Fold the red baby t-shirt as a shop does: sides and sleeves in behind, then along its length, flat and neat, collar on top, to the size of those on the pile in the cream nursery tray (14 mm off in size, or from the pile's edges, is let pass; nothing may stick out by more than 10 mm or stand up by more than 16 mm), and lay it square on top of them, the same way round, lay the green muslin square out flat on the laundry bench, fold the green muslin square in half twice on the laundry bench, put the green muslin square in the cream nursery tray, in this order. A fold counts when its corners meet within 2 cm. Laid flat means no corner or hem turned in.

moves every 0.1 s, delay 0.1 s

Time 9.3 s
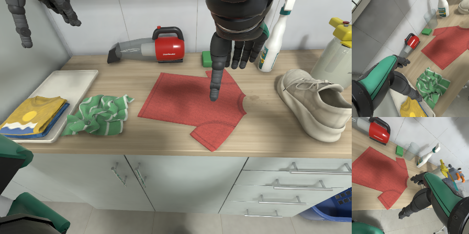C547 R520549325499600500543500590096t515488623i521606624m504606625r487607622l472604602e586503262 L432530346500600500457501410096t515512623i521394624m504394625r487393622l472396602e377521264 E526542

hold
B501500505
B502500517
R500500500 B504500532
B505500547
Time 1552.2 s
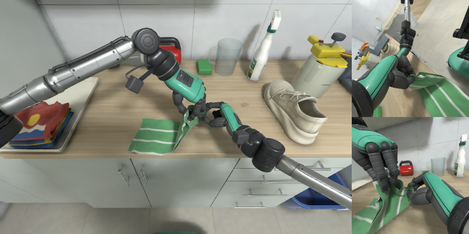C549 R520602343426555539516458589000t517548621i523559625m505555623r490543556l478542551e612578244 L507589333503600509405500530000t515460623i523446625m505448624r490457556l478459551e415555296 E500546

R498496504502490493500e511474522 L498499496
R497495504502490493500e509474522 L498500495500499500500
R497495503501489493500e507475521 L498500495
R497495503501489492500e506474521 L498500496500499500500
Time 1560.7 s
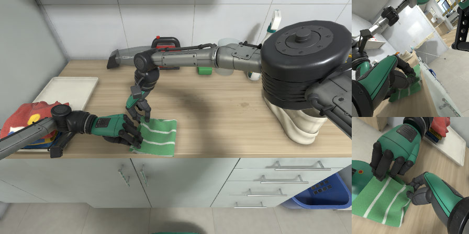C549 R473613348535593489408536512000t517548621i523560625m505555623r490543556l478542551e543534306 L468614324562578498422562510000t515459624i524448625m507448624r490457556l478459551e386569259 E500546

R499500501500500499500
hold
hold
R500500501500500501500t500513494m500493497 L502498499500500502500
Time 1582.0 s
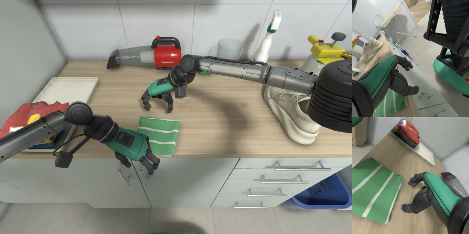C549 R483612362495600501402495520063t515507625i524586626m507586625r490540566l479539559e570546304 L472616306506600498403506522057t515489625i524417626m506417626r490460566l478461560e386569259 E500546

R502508500500500499500 L499499496
R502509499500501498500 L498499495
R502508499 L499498493
R501507499500500499500 L499498492
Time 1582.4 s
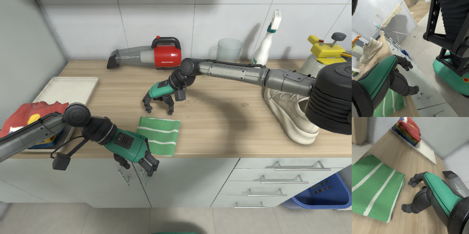C549 R484615361497600501402497521063t515507625i524586626m507586625r490540566l479539559e569547304 L472616305506600498403506522057t515489625i524417626m506417626r490460566l478461560e385569258 E500546

R501506499499501499500 L499498492
R501505499 L498498492
R501504499500501499500 L498498491
R501502499500501499500 L498498491
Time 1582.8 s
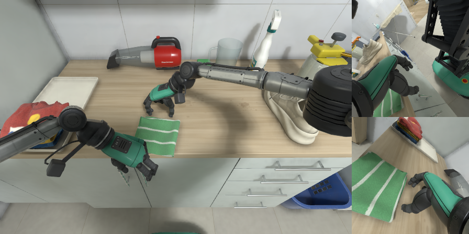C549 R484618361498600500402498522063t515507625i524586626m507586625r490540566l479539559e569548304 L471615301506600498403506522057t515489625i524417626m506417626r490460566l478461560e384567256 E500546

R501502499500501499500 L499498491
R501502498500501500500e502496500 L499498491
R501502496 L498498492
R501502494t502499500 L498499493
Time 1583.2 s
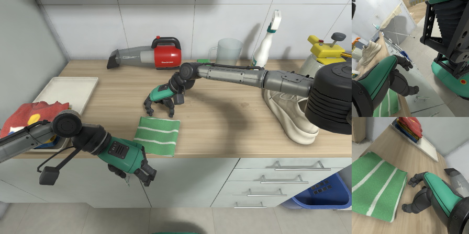C549 R485618361499600500403499523062t513508625i524586626m507586625r490540566l479539559e569546304 L471614297506600499403506522057t515489625i524417626m506417626r490460566l478461560e382565253 E500546

R500502494 L499499493
R500502494500499500500t504499500 L499498494
R500501495 L499498496
R500501495500499501500t504500500 L499499497
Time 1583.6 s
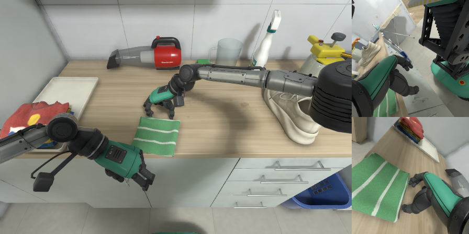C549 R485618359499600500403499523063t514507624i524586625m507586625r490540566l479539559e570546304 L470614295506600499403506522057t515489625i524417626m506417626r490460566l478461560e380563252 E500546

R500501495500498501500 L500500499
R499501495
R499501496500499500500
R499501496500498500500t502501500
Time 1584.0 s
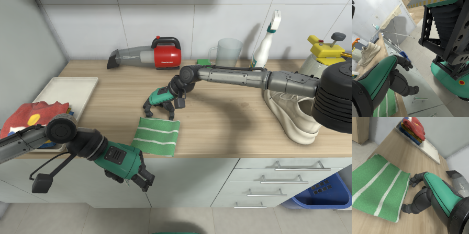C549 R484618357499600500402499521064t515507624i524586625m506586625r490540566l479539559e571546304 L470614294506600498403506522057t515489625i524417626m506417626r490460566l478461560e380562251 E500546

R499501495500498500500
R498501495500498500500
R498501495500497500500t501501500
R498501495
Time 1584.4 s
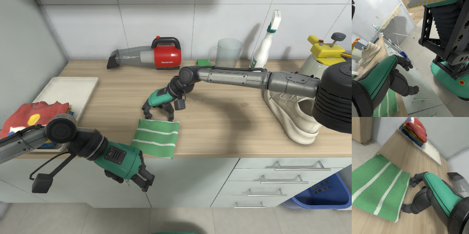C549 R484618355499600501402499518063t516507624i524586625m506586625r490540566l479539559e571546304 L470614294506600498403506522057t515489625i524417626m506417626r490460566l478461560e380562251 E500546

R498501495499497500500t500501500
R498501496499497500500m500501500
R498501496500497500500
R497501495500496500500t500501500
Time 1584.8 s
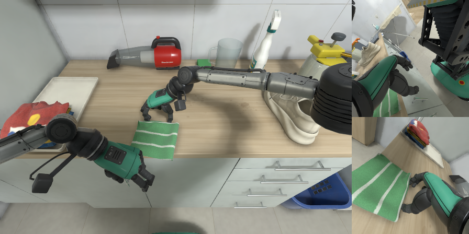C549 R483618354499600500401499514063t516507624i524586625m506586625r490540566l479539559e571546303 L470614294506600498403506522057t515489625i524417626m506417626r490460566l478461560e380562251 E500546

R497501495500496500500t500501500
R497501496500496500500
R497501496500496500500
R497501496500496501500
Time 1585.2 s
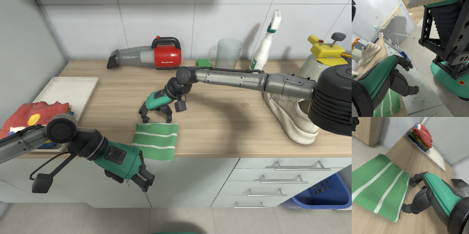C549 R482618352499600500400499508063t515507624i524586625m506586625r490540566l479539559e570547303 L470614294506600498403506522057t515489625i524417626m506417626r490460566l478461560e380562251 E500546

R496501496499496501500
R497501497499497500500
hold
Rt501503501
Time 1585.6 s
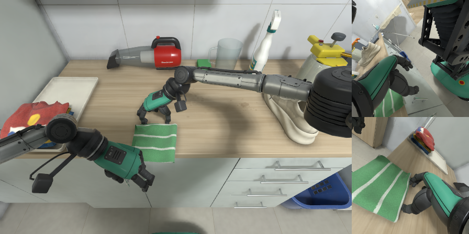C549 R481618351499600500400499503064t515507624i524586625m506586625r490540566l479539559e569548303 L470614294506600498403506522057t515489625i524417626m506417626r490460566l478461560e380562251 E500546

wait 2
R501501502500502500500
R501501504500504500500t501501500m500499500
R502501505500505500500t500506500i500497500m500497500r500500499l500500499
R502501504501505500500t499511499i499494500m500494499r500500497l500500497
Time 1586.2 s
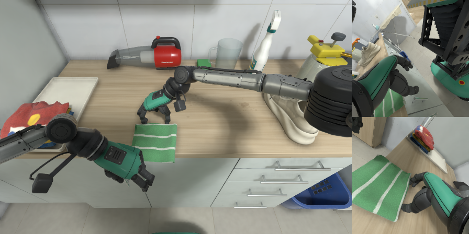C549 R481618351499600499400499506063t516508625i524586625m506586625r490540566l479539559e569548304 L470614294506600498403506522057t515489625i524417626m506417626r490460566l478461560e380562251 E500546

R503501503t499513499i499493500m500493499
R503501502500502500500t499507500m500496500r500500497l501500497
R503501501t499497500i500498500r500500497l501501498
R504501500t499496500i500498500m500499501r500501498l500501498
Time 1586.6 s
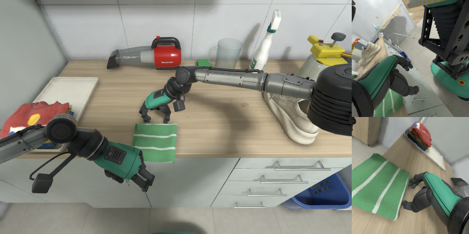C549 R482618353500600500401500511047t516518624i523580626m506580624r490540563l479539556e570547304 L470614294506600498403506522057t515489625i524417626m506417626r490460566l478461560e380562251 E500546

R505501500t499497500i500498500r500501500l500500501e503498500
R505501500500499500500t500493500i500506500m500506500r500500502l500499502e503498500
R505501499r500500503l500499503e503499499 Le498497501
R504501499500499500500
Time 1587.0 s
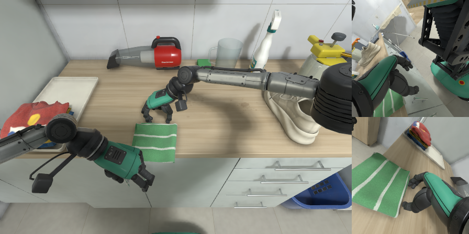C549 R483618353499600500401499511051t515514624i523580626m506580625r490541562l479540556e571546303 L470614294506600498403506522057t515489625i524417626m506417626r490460566l478461560e380562251 E500546

R502501499
R500501499500499500500
R500501499500498500500t500504500i500496500m500497500
R500501498500498500500t500505500i501492500m500492500r500500501
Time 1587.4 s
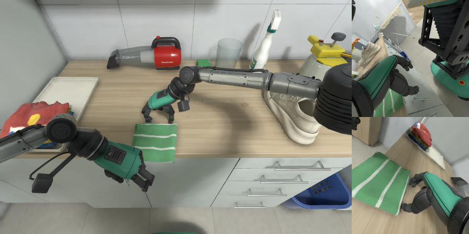C549 R484618352499600500400499509061t515510624i523585626m506585625r491541564l479539558e572546303 L470614294506600498403506522057t515489625i524417626m506417626r490460566l478461560e379562252 E500546

R500501498500498500500m500493500
R500501498500497500500i500495500
R500501498500496500500
R499501498500497500500
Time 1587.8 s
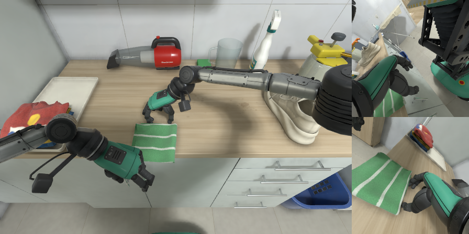C549 R484618352499600500400499506051t515512624i524579626m506578625r491541565l479539558e572547303 L470614294506600498403506522057t515489625i524417626m506417626r490460566l478461560e379562252 E500546

R499501498500497500500
R499501497500496500500
R499501497500495500500
R499501497499495500500
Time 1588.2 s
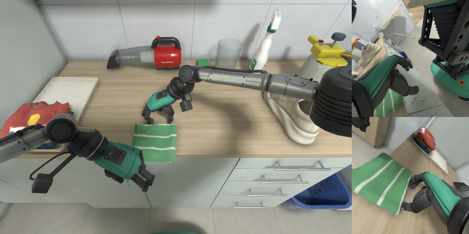C549 R484618351499600500400499500050t514513624i523578625m506578625r491541565l479539558e571548303 L470614294506600498403506522057t515489625i524417626m506417626r490460566l478461560e379562252 E500546

R498501497499495500500
R498501497500495500500
hold
hold
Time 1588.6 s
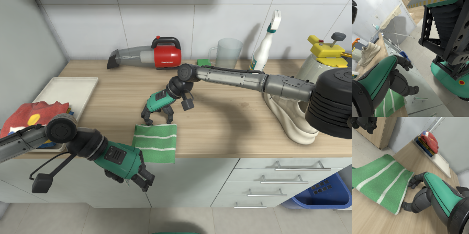C549 R484618350499600500400499493049t514513624i523577625m506578625r491541565l479539558e570549303 L470614294506600498403506522057t515489625i524417626m506417626r490460566l478461560e379562252 E500546

hold
R499501502500504500500
R500500505500508500500
R501500506500509500500
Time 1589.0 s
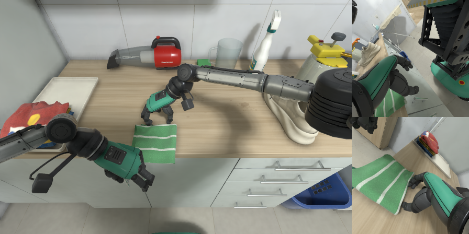C549 R484618350499600500400499495049t515513624i523577625m506578625r491541565l479539558e570549303 L470614294506600498403506522057t515489625i524417626m506417626r490460566l478461560e379562252 E500546

R501500506500509500500
R501499504500507500500t500501500
R502499503500504500500
R503500501t500498500i500504500m500503500r500500501l500500502e503496500
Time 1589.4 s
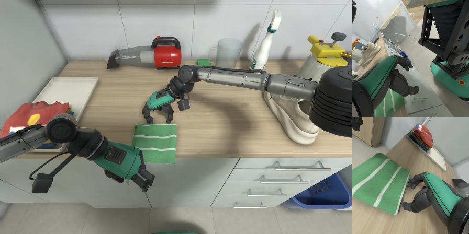C549 R484618352499600500400500507048t515514624i523577626m506578625r491541565l479539558e571547303 L470614294506600498403506522057t515489625i524417626m506417626r490460566l478461560e379562252 E500546

R505500500t500493500i500509500m500508500
R506500499
R506500499500499500500i500506500
R505500499i500502500
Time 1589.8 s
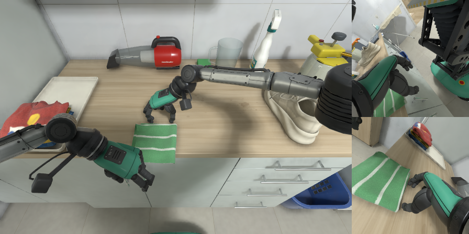C549 R486618352499600500400499509060t515510624i523585626m506584625r491541566l478539560e573546303 L470614294506600498403506522057t515489625i524417626m506417626r490460566l478461560e379561251 E500546

R504500498
R502500498500499500500i500499500
R500500498
R500500498500499500500
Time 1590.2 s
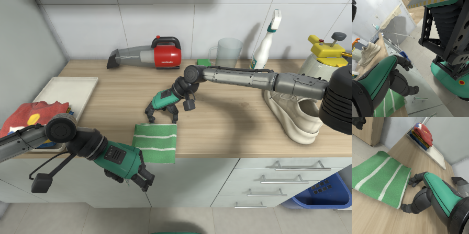C549 R488618352499600500400499507063t515508624i523586626m506586625r491541566l478539560e575546302 L470614294506600498403506522057t515489625i524417626m506417626r490460566l478461560e379561251 E500546

R500500498
R500500498500498500500
R500500497
R500500497500498499500
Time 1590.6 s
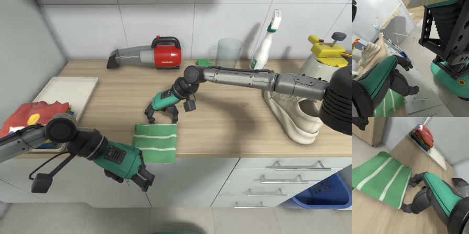C549 R488618351499600500400499505063t515508624i523586626m506586625r491541566l478539560e575547302 L470614294506600498403506522057t515489625i524417626m506417626r490460566l478461560e379561251 E500546

R500500497500498499500
R500500497500498500500
R500500497500498500500
R499500497500498500500i501500500
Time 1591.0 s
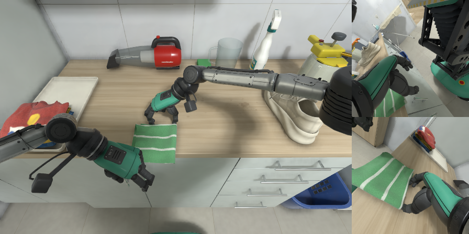C549 R488618350500600500400500503063t515508624i523586626m506586625r491541566l478539560e575547302 L470614294506600498403506522057t515489625i524417626m506417626r490460566l478461560e379561251 E500546

R499500496500498500500
R499500496500497500500
R500500496500497500500i500501500
R500500496500497500500
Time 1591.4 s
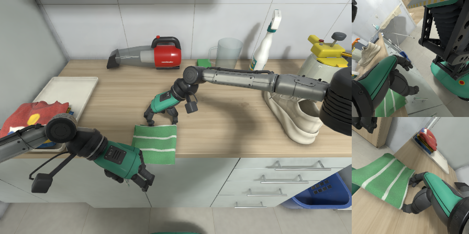C549 R487618349500600500400500499063t515508624i524586626m506586625r491541566l478539560e575547302 L470614294506600498403506522057t515489625i524417626m506417626r490460566l478461560e379561251 E500546

R500500496
R500500497500499500500
R500500499
hold
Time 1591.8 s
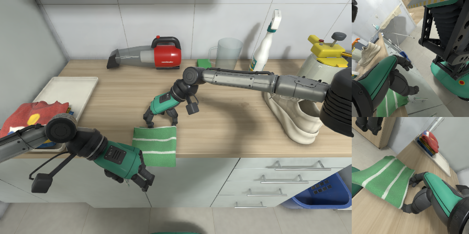C549 R487618347499600500400499496063t515508624i524586626m506586625r491541566l478539560e575547302 L470614294506600498403506522057t515489625i524417626m506417626r490460566l478461560e379561251 E500546

Ri500500499
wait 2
R500500502i500500501
R500500504m500500501
R500499505
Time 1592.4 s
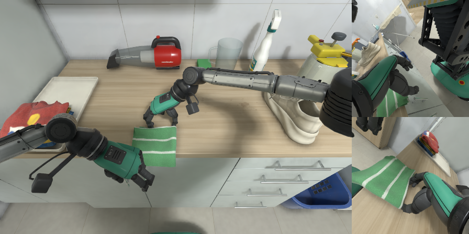C549 R487618347499600500400499496063t515508624i524586625m506586625r491541566l478539560e575547302 L470614294506600498403506522057t515489625i524417626m506417626r490460566l478461560e379561252 E500546

R500499504
R500499503
R500498503
R500497502
